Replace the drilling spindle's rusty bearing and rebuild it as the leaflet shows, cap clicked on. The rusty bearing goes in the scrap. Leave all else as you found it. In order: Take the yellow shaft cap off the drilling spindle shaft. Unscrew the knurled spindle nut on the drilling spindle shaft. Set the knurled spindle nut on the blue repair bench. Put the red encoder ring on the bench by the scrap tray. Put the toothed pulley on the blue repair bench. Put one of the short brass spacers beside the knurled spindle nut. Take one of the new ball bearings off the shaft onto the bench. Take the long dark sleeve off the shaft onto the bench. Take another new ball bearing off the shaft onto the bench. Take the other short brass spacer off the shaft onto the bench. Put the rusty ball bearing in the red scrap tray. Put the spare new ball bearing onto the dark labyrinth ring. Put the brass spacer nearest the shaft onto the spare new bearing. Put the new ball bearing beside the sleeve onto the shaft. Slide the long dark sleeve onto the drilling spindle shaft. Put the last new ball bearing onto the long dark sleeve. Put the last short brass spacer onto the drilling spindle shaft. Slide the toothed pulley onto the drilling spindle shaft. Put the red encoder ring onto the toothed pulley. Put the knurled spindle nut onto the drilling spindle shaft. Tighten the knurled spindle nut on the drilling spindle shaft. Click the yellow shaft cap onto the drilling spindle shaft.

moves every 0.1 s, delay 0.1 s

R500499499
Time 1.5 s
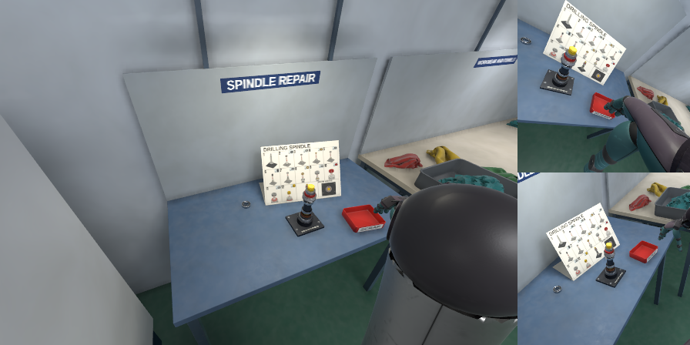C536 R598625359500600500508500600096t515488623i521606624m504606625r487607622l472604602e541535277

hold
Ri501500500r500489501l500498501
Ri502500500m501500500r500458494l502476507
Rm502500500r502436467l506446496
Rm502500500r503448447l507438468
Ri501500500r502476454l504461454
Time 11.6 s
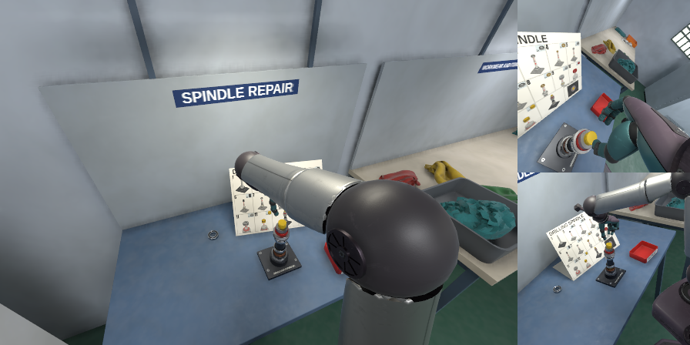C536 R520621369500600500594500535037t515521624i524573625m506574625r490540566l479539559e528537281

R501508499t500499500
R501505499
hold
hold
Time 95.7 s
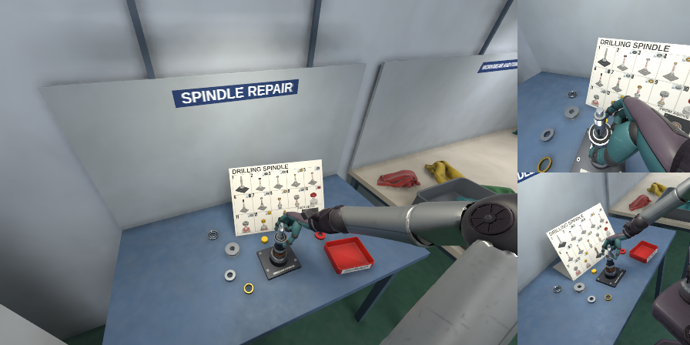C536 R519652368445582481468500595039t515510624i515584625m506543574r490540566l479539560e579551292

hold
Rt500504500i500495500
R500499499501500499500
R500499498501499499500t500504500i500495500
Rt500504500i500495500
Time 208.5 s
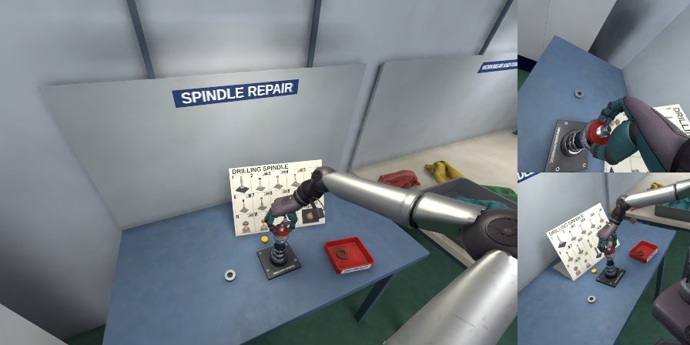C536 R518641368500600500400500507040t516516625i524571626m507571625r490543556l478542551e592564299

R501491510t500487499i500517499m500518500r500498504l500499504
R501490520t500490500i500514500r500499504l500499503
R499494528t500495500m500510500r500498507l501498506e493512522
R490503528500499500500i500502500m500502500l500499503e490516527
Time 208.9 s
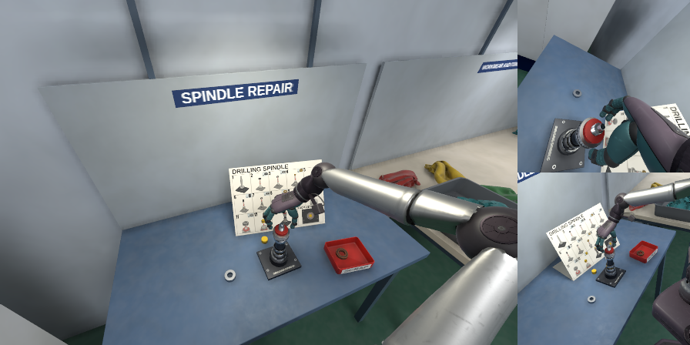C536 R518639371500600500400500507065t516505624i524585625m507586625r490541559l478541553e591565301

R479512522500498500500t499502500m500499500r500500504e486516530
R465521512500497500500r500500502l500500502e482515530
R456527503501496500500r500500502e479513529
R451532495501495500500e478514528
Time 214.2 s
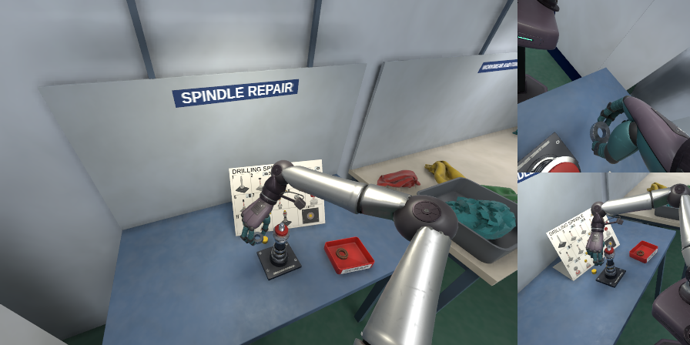C536 R499640360499600501424500435033t515520624i524568625m506569625r490542556l478542551e581576320

R535466511499479499500
R534475511499479499500
R529487510499481499500
R524498508500485500500
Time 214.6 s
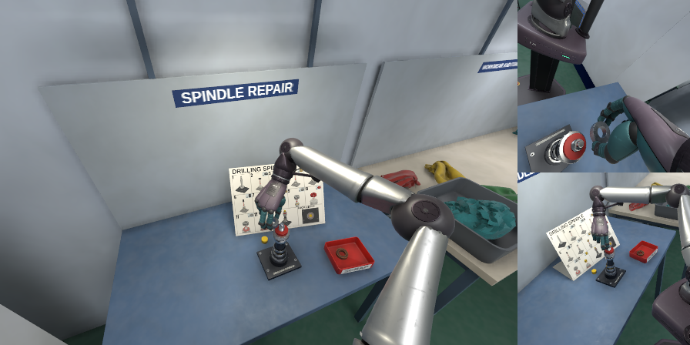C536 R512627365499600500444500417033t515520624i524568625m506569625r490542556l478542551e579577321

R516507505500490500500
R510512502500494499500
R505509500500497499500
R502505499
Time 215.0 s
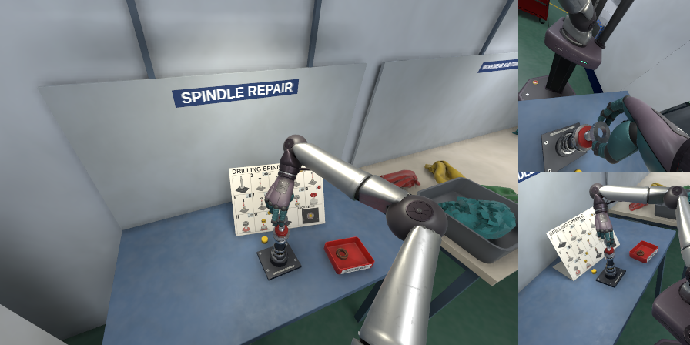C536 R519628367499600500456500410033t515520624i524568625m506569625r490542556l478542551e579579322

hold
hold
hold
R500500498
R500501497
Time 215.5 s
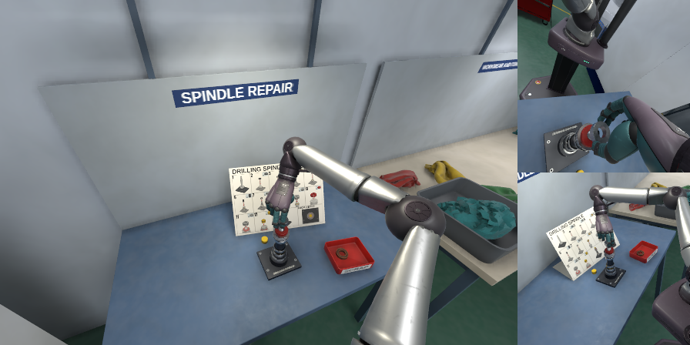C536 R519630367500600500457500410033t515520624i524568625m506569625r490542556l478542551e579580323

R500503497
R500505497
R500507498
R500508499
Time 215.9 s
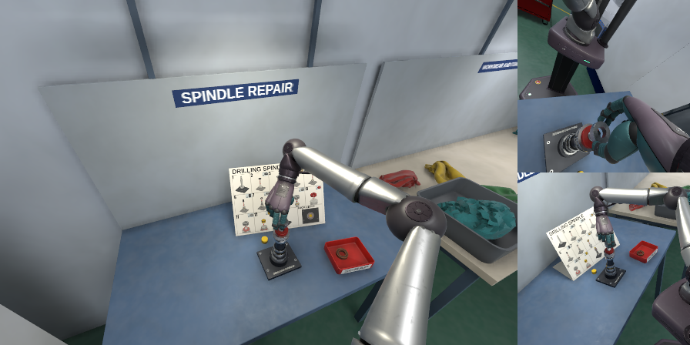C536 R519632367500600500457500410033t515520624i524568625m506569625r490542556l478542551e579580323

R501507499
R501505499
R501505499
R500505499
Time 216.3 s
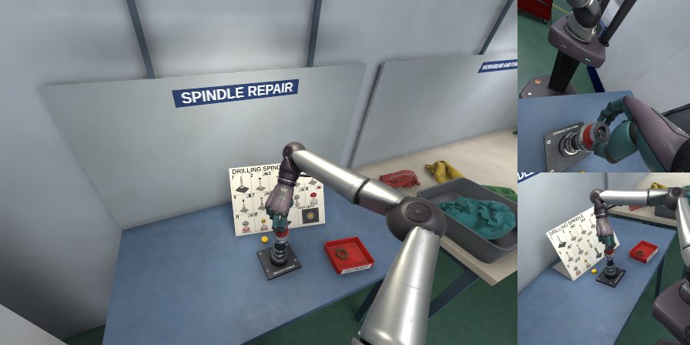C536 R519634367500600500457500410033t515520624i524568625m506569625r490542556l478542551e580581323

R500507499
R500506499
R500504499
hold
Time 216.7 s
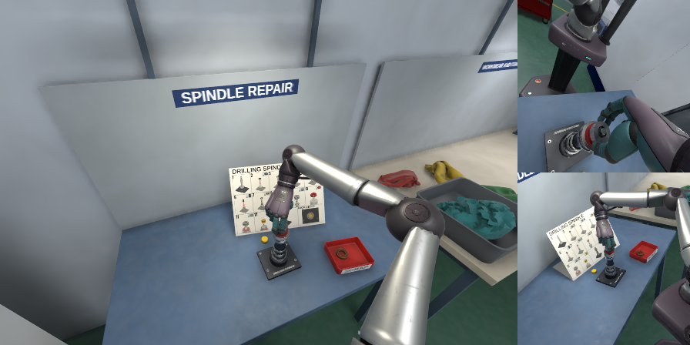C536 R519637367500600500457500410033t515520624i524568625m506569625r490542556l478542551e580582323

hold
R500501499500513500500
R500501498500527500500
R501500498500543500500e528488473
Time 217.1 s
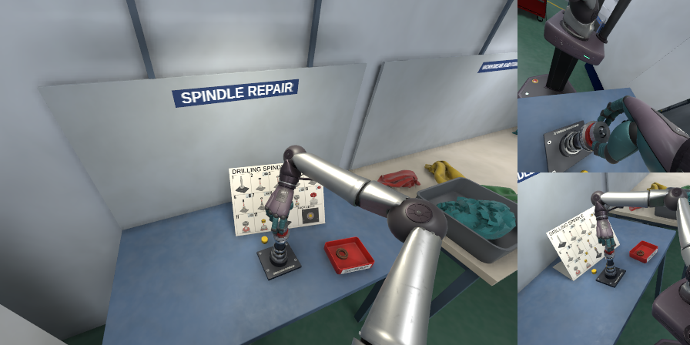C536 R519637367500600500450500413033t515520624i524568625m506568625r490542556l478542551e581582323

R501500499500553500500
R501500499500560500500
R501500499500563500500
R501500498500564500500
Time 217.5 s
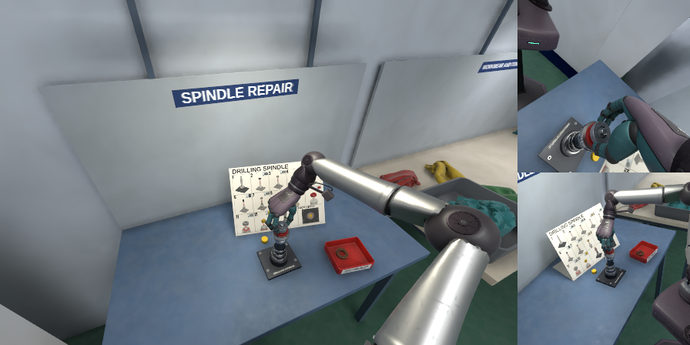C536 R519637367501600500408501461033t513520624i524567625m506569625r490542556l478542551e590575311

R501500498500564501500
R501500498501564501500
R502500498501564500500
R502501498500564500500t506527493m500487495r500501499l500500499
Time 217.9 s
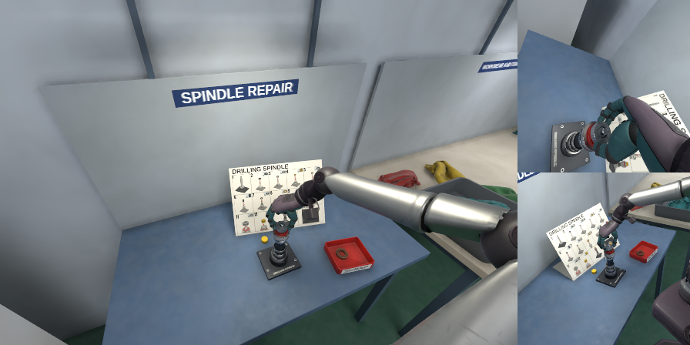C536 R518637367500600500407500538033t512521624i524567625m506569625r490542556l478542551e590558291

R502502497500563500500
R502501497500553500500
R502500497501541500500t508526493m500486495
R502501497500533500500
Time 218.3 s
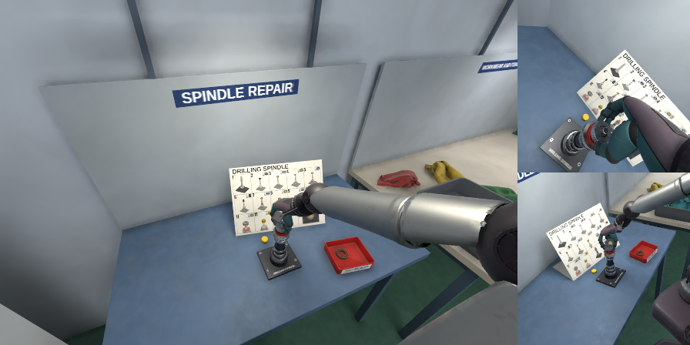C536 R519637367500600499454500589033t512522624i524568625m506570625r490543555l478542550e564538276

R502501496500531499500
R501500495500531499500
R501500495500532499500
R501500496500532500500t505524494i497484496m499485495
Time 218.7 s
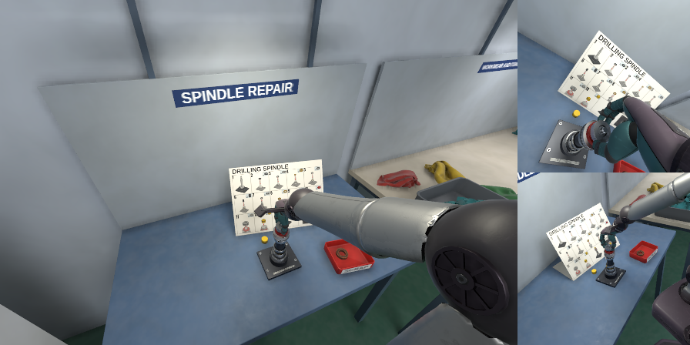C536 R519637367500600500491500600033t515522624i525570625m507571625r490543555l478542550e546534271

R501500496500533500500
R501500497500540500500e490503514
R500501497500549499500
R500501497500557499500t503522493i497481494m500483494
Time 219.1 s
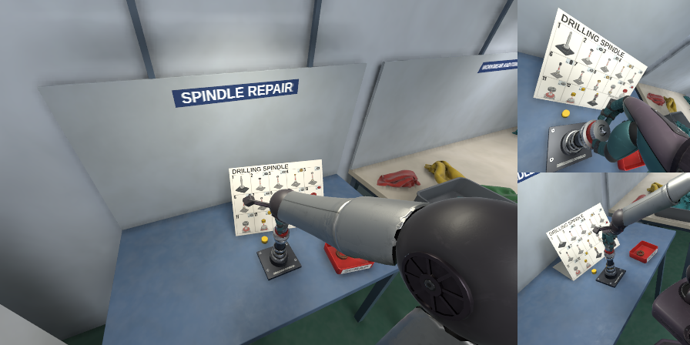C536 R519637367499600500535500594033t517523624i524571626m506571625r490543555l478542550e540534271

R500501497500561499500
R500500497499563500500
R500500497499563500500t501524493i497483495m499485494
R499500497499564500500
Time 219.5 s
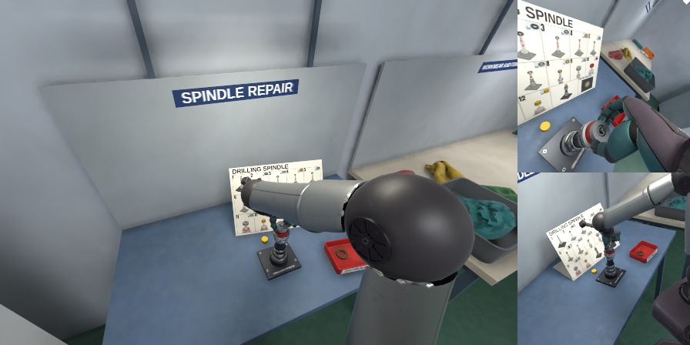C536 R519637367499600501589500545033t518522624i524570625m507570625r490543555l478542550e534537284

R499500497499564500500
R499500497499563500500t500525493m500487495e486526543
R499500497499560500500
R499500497499553500500
